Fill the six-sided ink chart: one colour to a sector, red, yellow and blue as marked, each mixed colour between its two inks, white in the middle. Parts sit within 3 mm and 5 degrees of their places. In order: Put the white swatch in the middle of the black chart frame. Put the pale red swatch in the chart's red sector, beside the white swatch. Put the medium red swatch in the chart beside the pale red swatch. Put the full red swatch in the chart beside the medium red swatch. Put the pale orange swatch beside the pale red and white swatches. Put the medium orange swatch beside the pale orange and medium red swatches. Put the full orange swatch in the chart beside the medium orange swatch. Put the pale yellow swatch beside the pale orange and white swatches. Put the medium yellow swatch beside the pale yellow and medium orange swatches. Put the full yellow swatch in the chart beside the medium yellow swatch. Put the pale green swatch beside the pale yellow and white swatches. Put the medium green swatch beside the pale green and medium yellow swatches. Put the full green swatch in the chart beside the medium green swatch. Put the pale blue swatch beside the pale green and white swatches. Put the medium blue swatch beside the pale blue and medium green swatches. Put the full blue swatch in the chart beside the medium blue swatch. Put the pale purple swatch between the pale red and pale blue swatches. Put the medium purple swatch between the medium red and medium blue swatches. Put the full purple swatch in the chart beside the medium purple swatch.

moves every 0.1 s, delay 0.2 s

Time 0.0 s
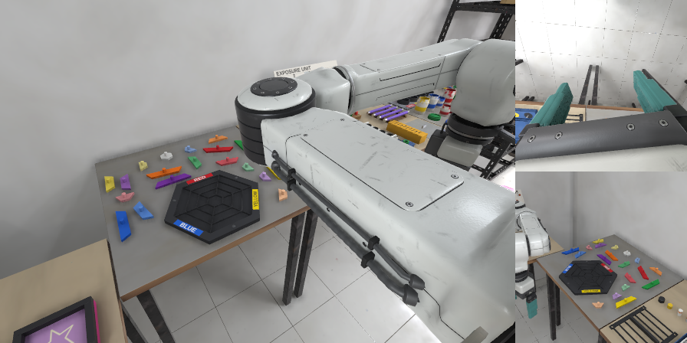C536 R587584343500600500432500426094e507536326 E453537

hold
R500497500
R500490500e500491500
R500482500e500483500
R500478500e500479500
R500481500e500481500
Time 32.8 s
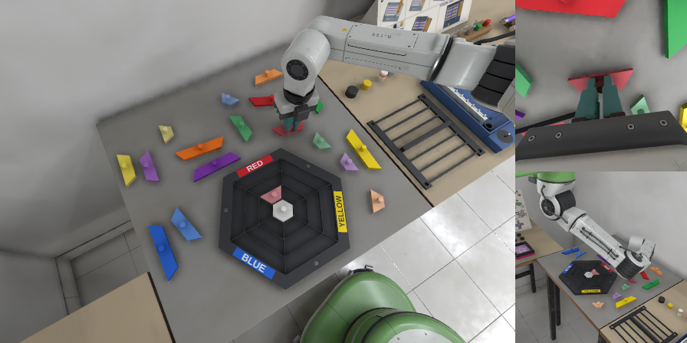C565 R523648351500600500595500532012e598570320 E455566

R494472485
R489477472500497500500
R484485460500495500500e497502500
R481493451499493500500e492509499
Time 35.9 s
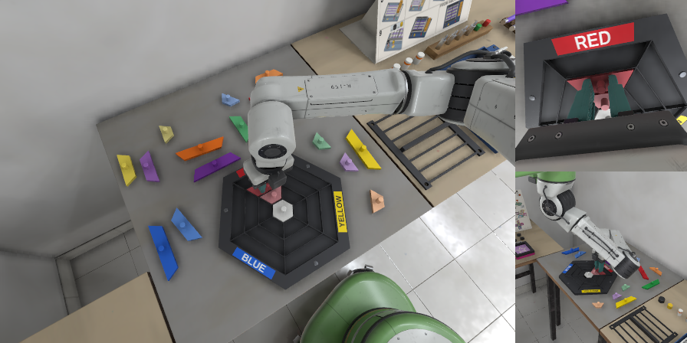C565 R506647307500600500587500550025e588578320 E455566

R501482514500503500513
R502486528500506500500
R503491540500508500500
R504496550500509500500e505493502
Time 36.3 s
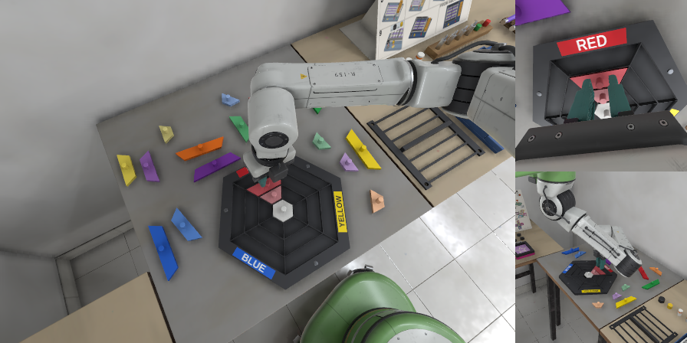C565 R507640310500600500588500548025e588575322 E455566

R504499554500510500500
R504500556500511500500
R504500556500511500500
R504499556500511500500
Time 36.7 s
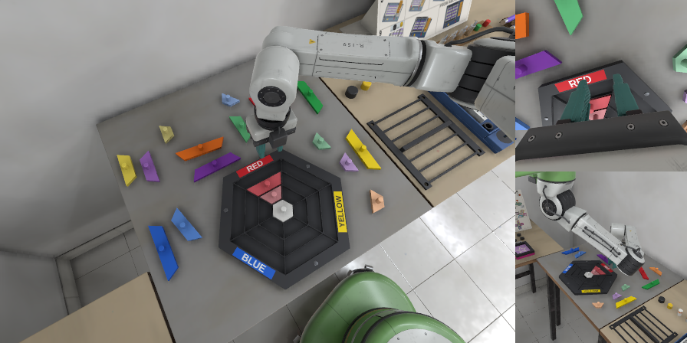C565 R508638330500600500593500536038e590572323 E455566

R504500556501511501500
R504500556501511501500
R504502554501510500500
R503505545501508500500
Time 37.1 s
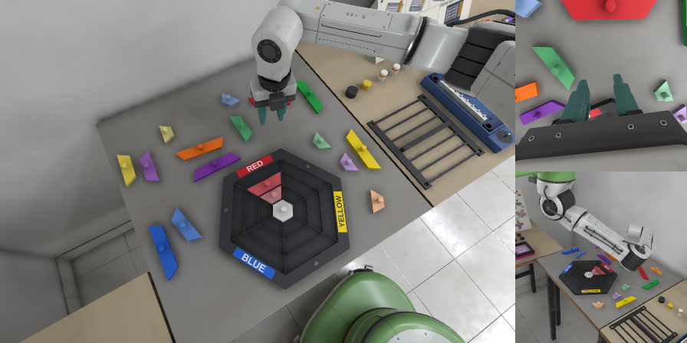C565 R510638353500600499598500521038e587568326 E455566

R502508534501507500500
R501508520
R500507508500502500500
R500504502
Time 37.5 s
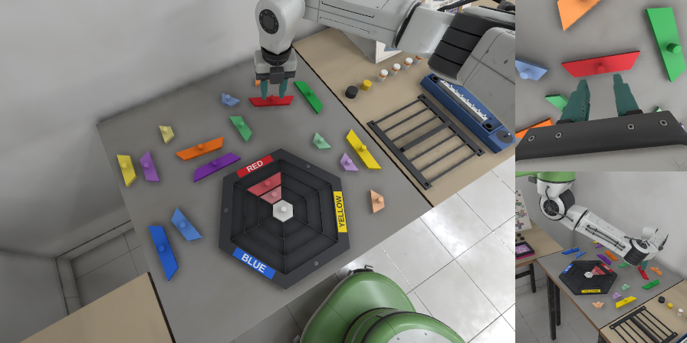C565 R511640373500600500600500508038e580566330 E455566

hold
hold
hold
R500509499
R500517499501500500462
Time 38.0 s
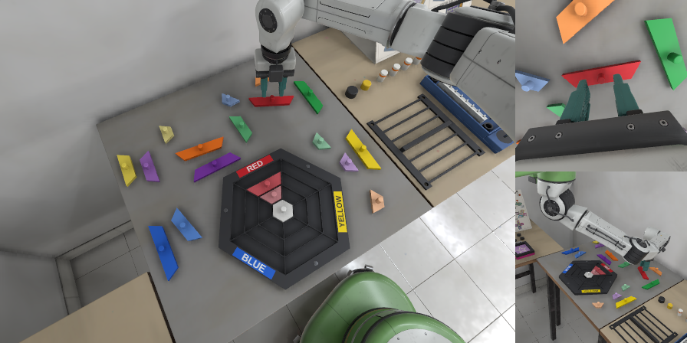C565 R511642375500600499600500506038e578566330 E455566

R500517499
R500512500
R501507500
hold
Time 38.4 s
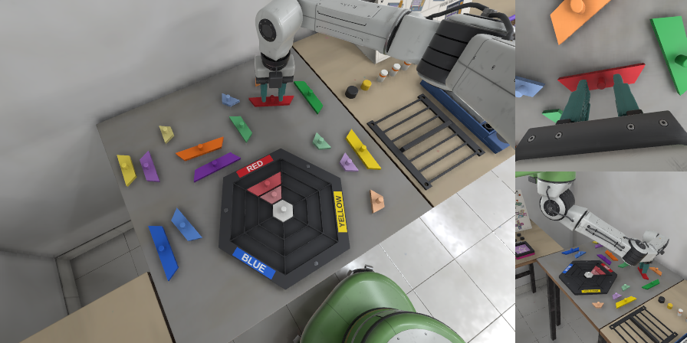C565 R511647375500600500600500506037e577569329 E455566

R500499500
hold
hold
hold
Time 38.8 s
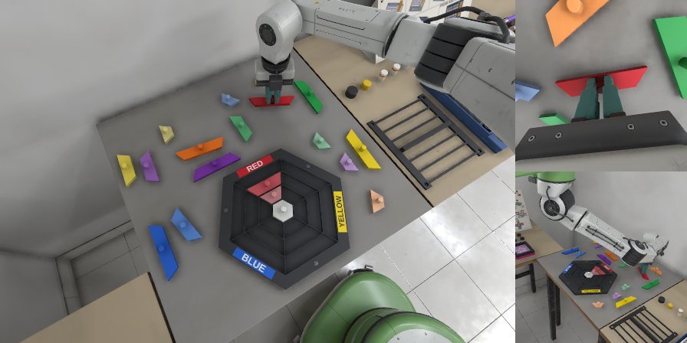C565 R511649375500600500600500506012e577569329 E455566

hold
R500489500
R500479499500499500500e505495502
R499472493500498500500
R498472484499497500500
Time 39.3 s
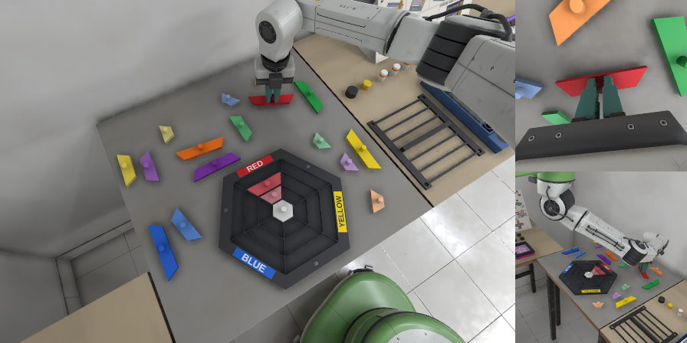C565 R511645375500600500600500507012e578568330 E455566

R496477470499494500500
R494486456500491500500
R492493446500488500500
R492498441499487499500
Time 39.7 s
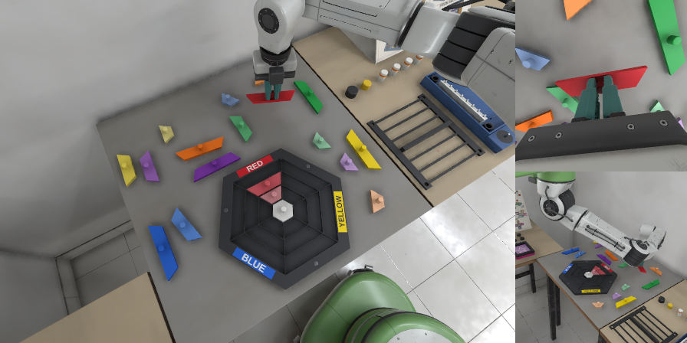C565 R510636366500600500599500513012e582566329 E455566

R492500439499487499500
R491500438499487500500
R491501439499487500500e500512493
R492504442499488500500
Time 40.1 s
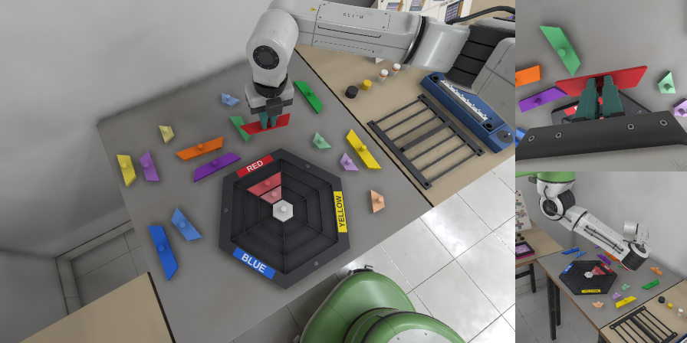C565 R506635338500600500594500534012e587568326 E455566

R493509451500490500500
R495513462500492500500
R496513477499495500500
R498511490
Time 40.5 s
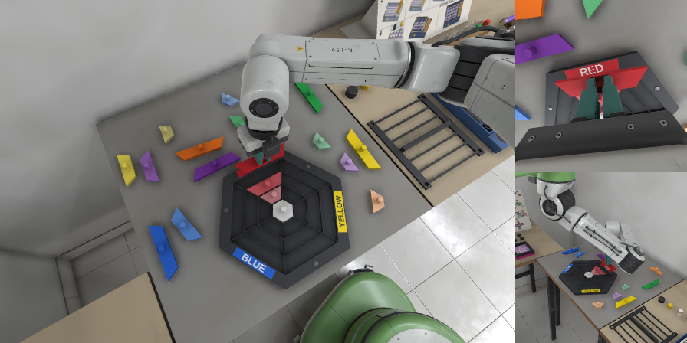C565 R503637318500600500589500547012e586572324 E455566

R499506497500499500500
hold
hold
hold
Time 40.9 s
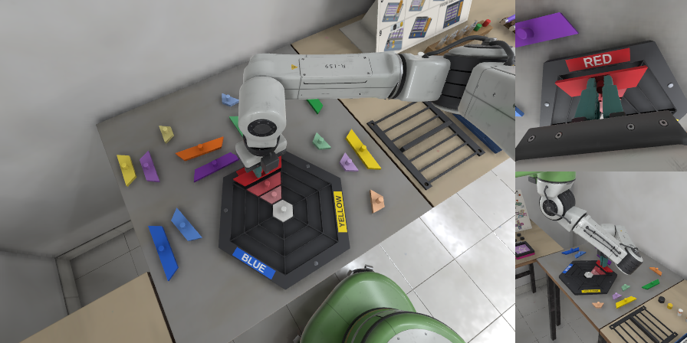C565 R502641314500600500587500550012e585575323 E455566

hold
R501506500
R501512499
R500513499
R500510500
R500506500
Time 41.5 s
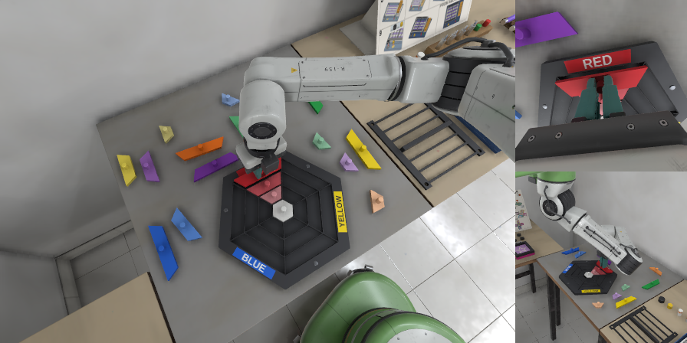C565 R503644314500600500587500550012e585576323 E455566

R500503500500500500513
hold
hold
hold
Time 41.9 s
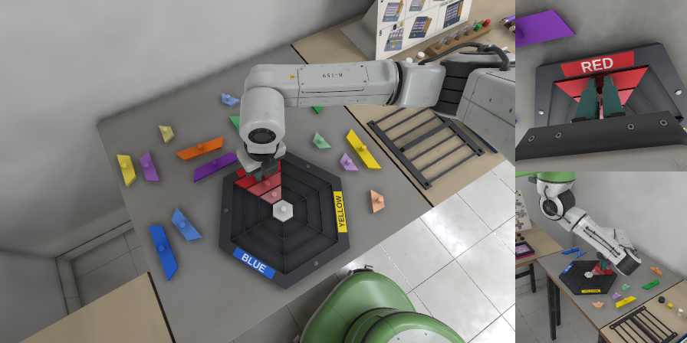C565 R503647314500600500587500550012e584577322 E455566

hold
hold
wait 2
R500493500
R501486499
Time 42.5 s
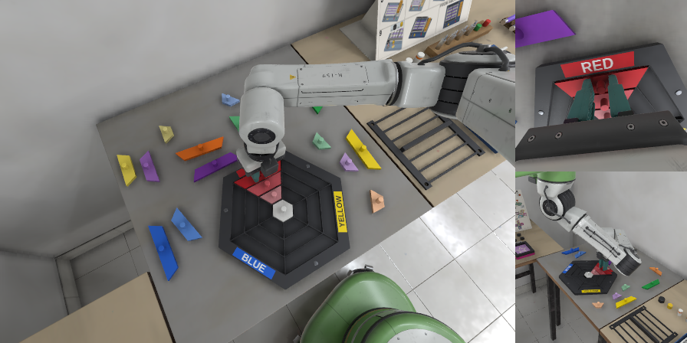C565 R503647314500600500587500550025e584577322 E455566

R507482498500498500500
R516481496500494500513
R530485493500488500500e529484497
R543490490500483500500e541480491
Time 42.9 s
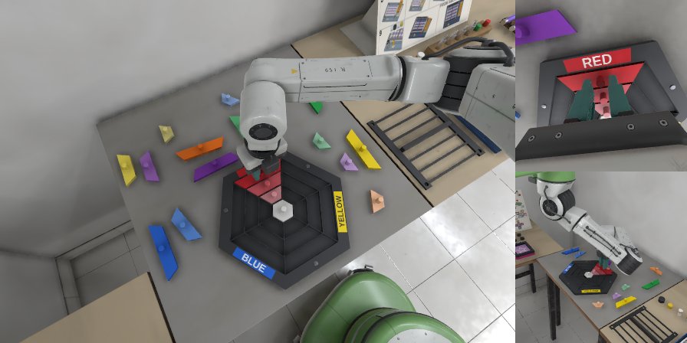C565 R504642314500600500586500550025e586574323 E455566

R553495488499479500500e549473487
R558498486499477500500e552467483
R560500485500477500500
R560500485500477500500
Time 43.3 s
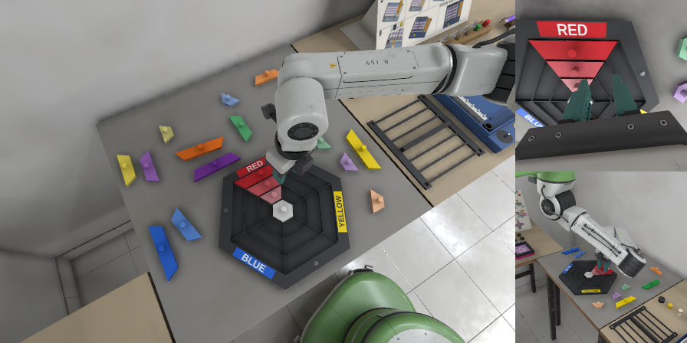C565 R520638310500600500572500569038e601566320 E455566

R559500486500476499500
R559500486499476499500
R559500486499477500500
R557501487500478500500e531454469
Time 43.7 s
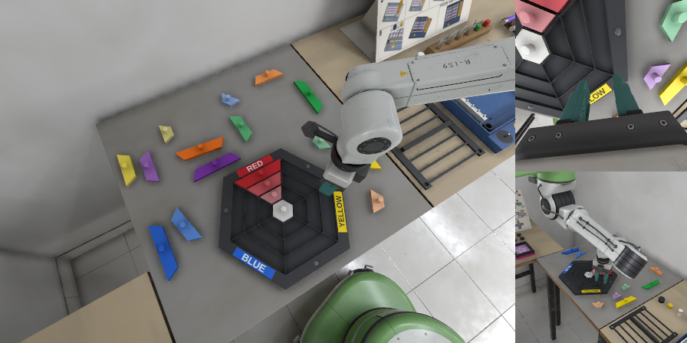C565 R545638304500600501545500589038e622548311 E455566

R548505488500481500500e526473464
R537508491500485500500e522490462
R522508495500491500500e515500472
R510507498499496500500e507506484
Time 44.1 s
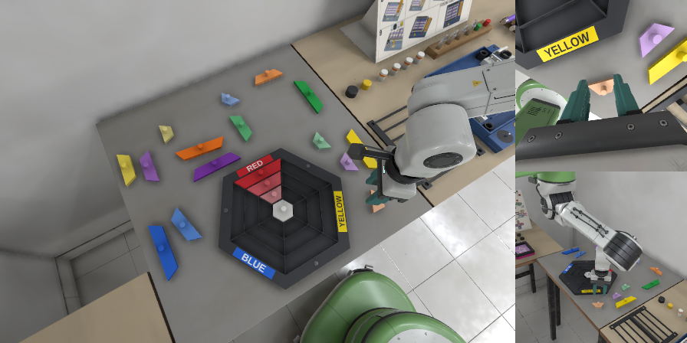C565 R569639299500600500515500599038e635530298 E455566

Re502507493
hold
hold
R500500500
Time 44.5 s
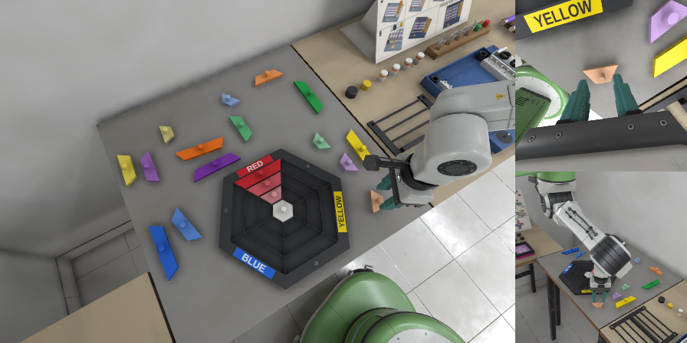C565 R575642297500600500506500600038e640532289 E455566

R500502500
R500509500501499500500
R500515500501499500462
R500516500e499516497
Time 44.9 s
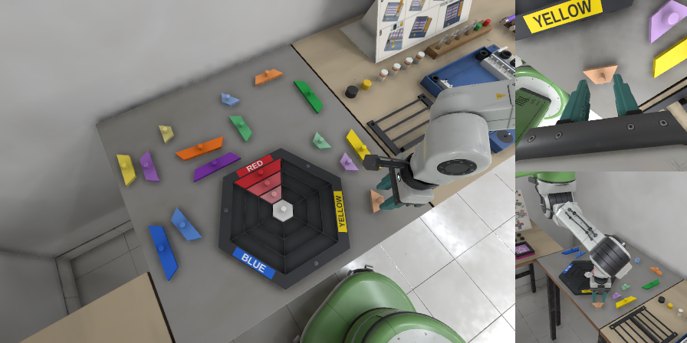C565 R575642297500600499506501600038e640532289 E455566

R500512500e499516494
R500507500e500510495
Re499504499
hold
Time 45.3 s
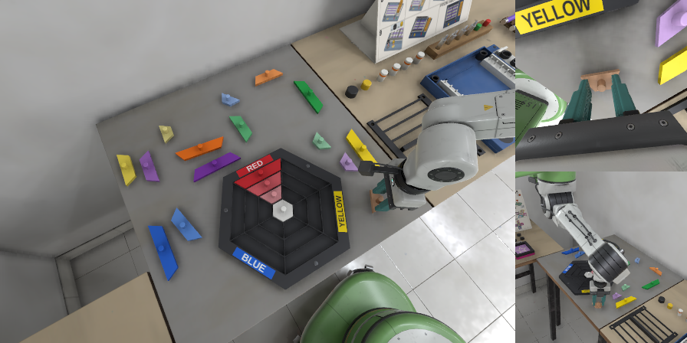C565 R575648297500600500505500600028e639538288 E455566

hold
hold
hold
R500489500
R499479500500501500500
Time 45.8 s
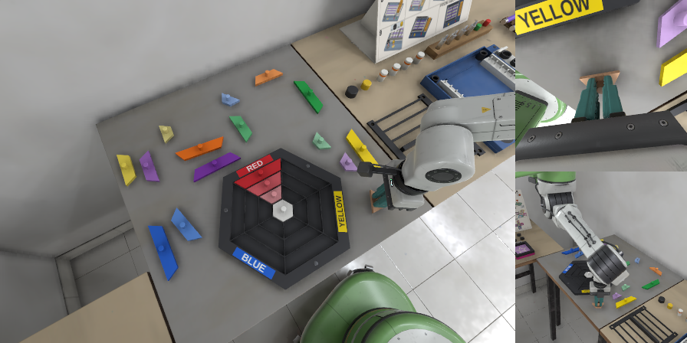C565 R575648297500600500505500600012e639539288 E455566

R495473500500506500500
R489472500500512500500
R478478501500524500500
R468486501499535500500e494540495
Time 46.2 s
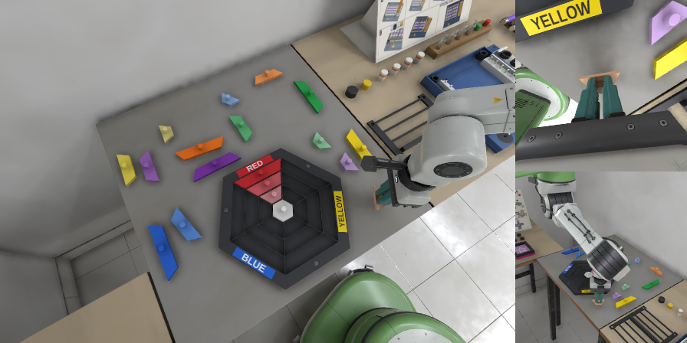C565 R574641297500600500509500600012e640534287 E455566

R460494502500543500500e488558497
R457498502500546500500e480566499
R456500502500548500500e473569499
R456500502500549499500e466569499
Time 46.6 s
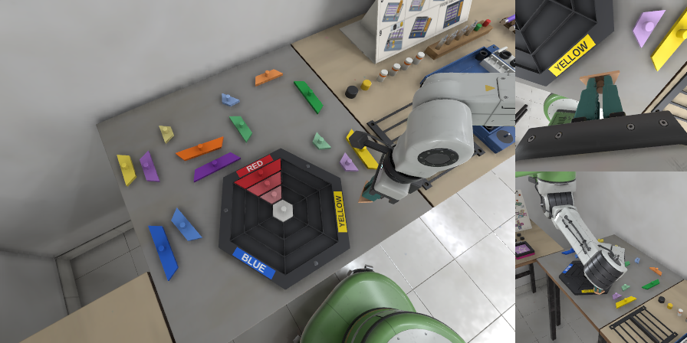C565 R562635298500600500553500585012e638547285 E455566

R456500503501549499500e459567497
R456500502501549500500e453560498
R456501502500549500500e455543511
R458504502500547500500e459525525
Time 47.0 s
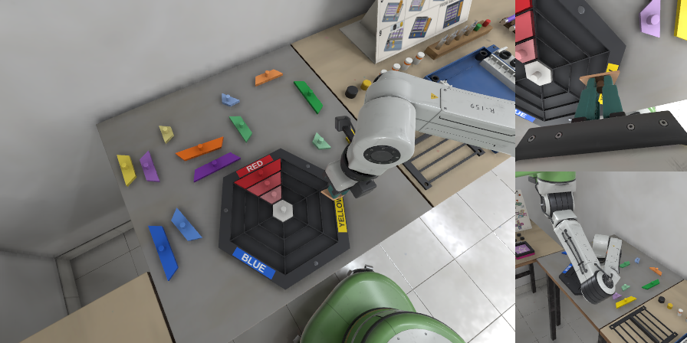C565 R543635299500600500595500531012e625576285 E455566

R464509501500539500500e467513526
R473513501500530500500e476508519
R484513501500519500500e487503512
R493511501500509500500e496499507
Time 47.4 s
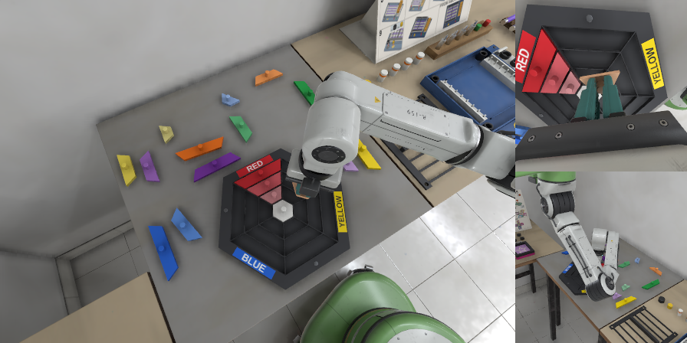C565 R526637300500600500594500466012e607589292 E455566

R498506500e500498503
hold
hold
hold
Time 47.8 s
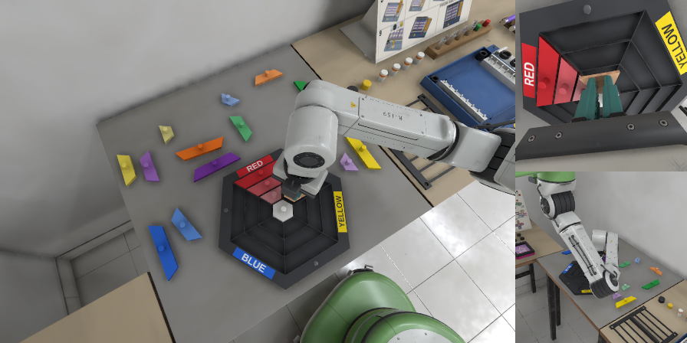C565 R521641300500600499586499450012e604590295 E455566

R500506500e502494507
R500512500e502490512
R500512501e501493509
R500508500
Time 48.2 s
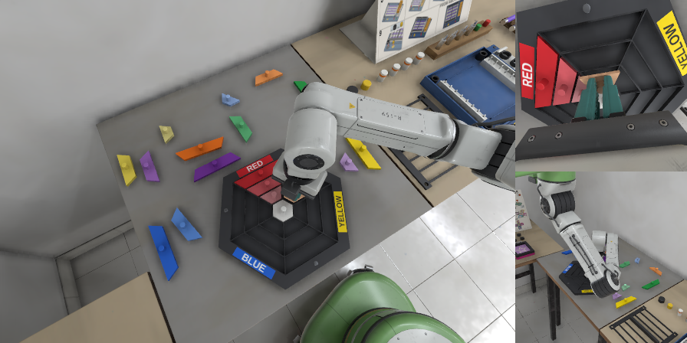C565 R521643300501600500587499450012e604589296 E455566

R500505500
R500503500500500500513
hold
hold
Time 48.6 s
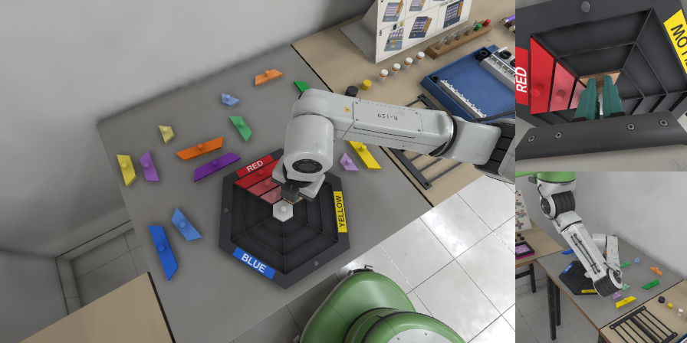C565 R521646300500600499587499450012e604587299 E455566

hold
hold
hold
hold
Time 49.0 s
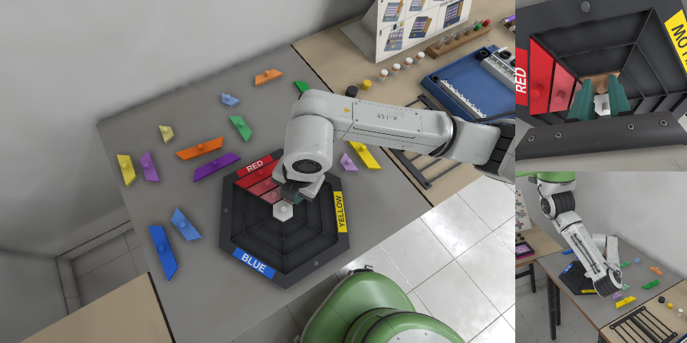C565 R521647300500600499587499450025e604588299 E455566

hold
R500494500
R500487501
R499482507500498500500
R498481515500495500513
R496486530500491500500
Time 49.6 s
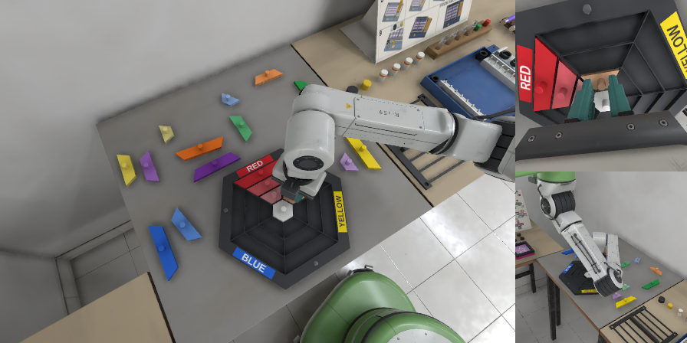C565 R521643301500600499587499450025e604587299 E455566

R494491543500487500500
R493496553500484500500
R493498559500483501500e489481525
R492499561500483501500e487482524
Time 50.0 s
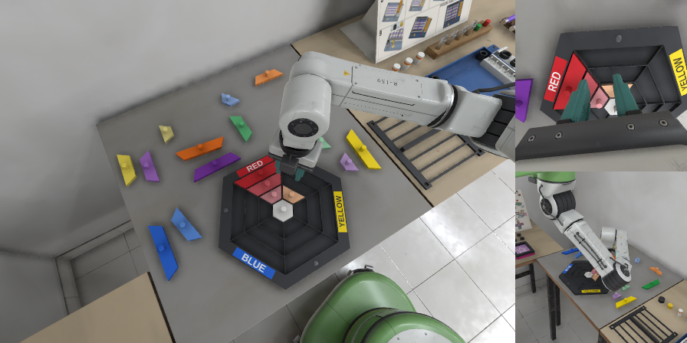C565 R519638315501600499593499464038e602582307 E455566

R492500560501482500500e485481525
R492500561501482500500e482481525
R492500561501482501500
R492500561500482501500
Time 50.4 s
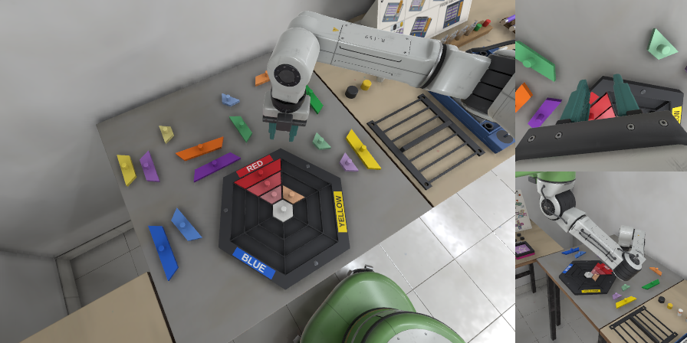C565 R516638340501600499599499489038e596574318 E455566

R492500560501482500500
R493500561501482500500
R493500561501482500500
R493501560501482501500
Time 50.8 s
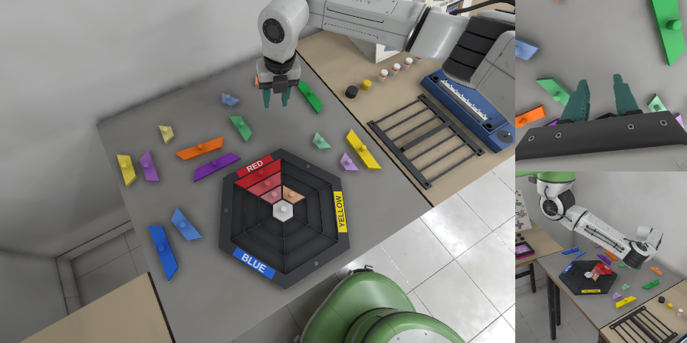C565 R512638369500600499598500519038e583564330 E455566

R493502558501483501500
R494506549501486500500
R495509537501489500500
R498509522501493500500
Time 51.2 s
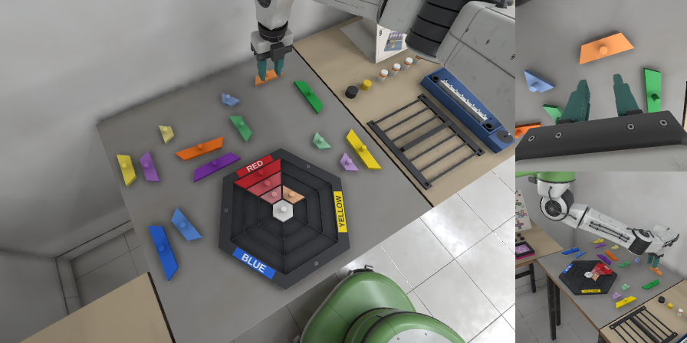C565 R509638391499600499592501540038e570560335 E455566

R500507510
R501505503501499499500
hold
hold
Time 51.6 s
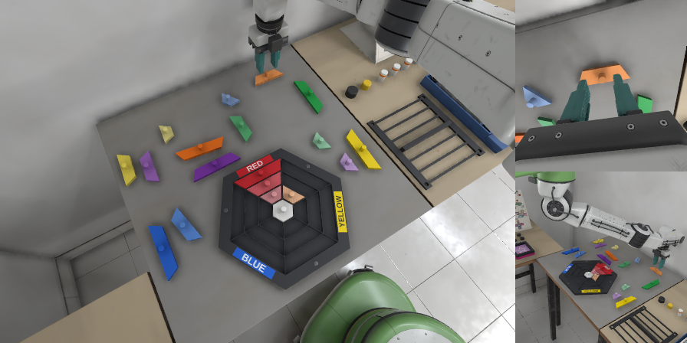C565 R507641399499600500588500547038e558559337 E455566

hold
R501509499499500500500
R501517499499500500462
R500518499
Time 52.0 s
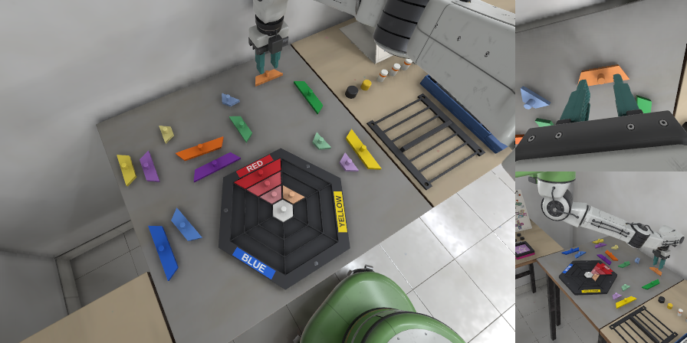C565 R508642399500600501588500548038e557559337 E455566

R500512499
R501508499
hold
hold
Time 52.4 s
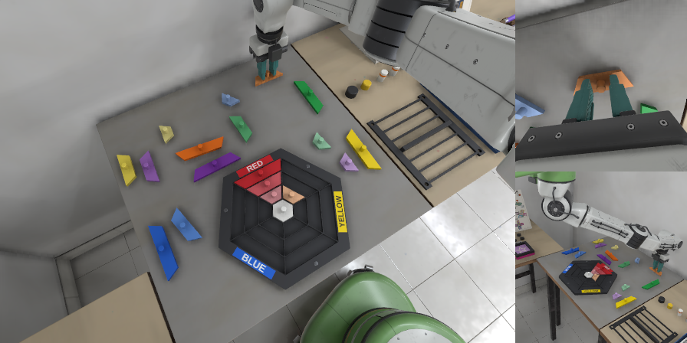C565 R508649399500600500588500548023e554562336 E455566

hold
hold
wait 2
R500489500
R500478499500499500500
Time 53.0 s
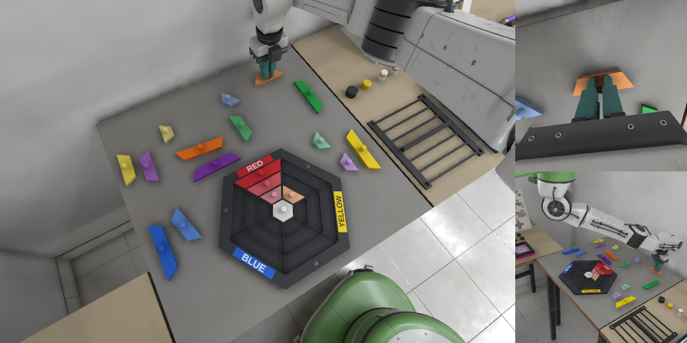C565 R508649399500600500588500548012e554562336 E455566

R501471493500495500500
R504472483499489500500
R507478468500479500500
R509486453500470500500e548503491
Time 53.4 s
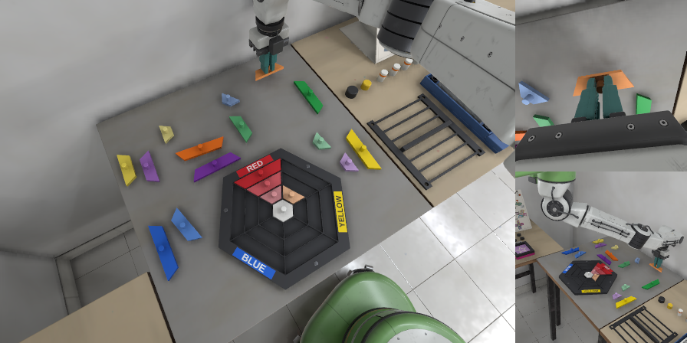C565 R508640397500600500585500552012e559559337 E455566

R511493442499463500500
R512497437499458500500
R512500434499456500500
R512500434498456500500
